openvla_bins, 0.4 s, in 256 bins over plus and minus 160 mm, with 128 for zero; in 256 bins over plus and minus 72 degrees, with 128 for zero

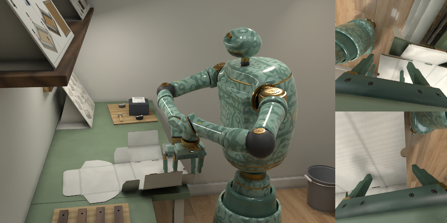R 51 260 1523, 2 100 3, 96 -3 27, 109. L 78 235 1425, -5 89 45, -97 7 -25, 90. Base. Camera 766, 2 -94 -33

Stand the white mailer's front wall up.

128 128 128 128 128 128 253 120 147 131 128 128 128 208 128 128 128
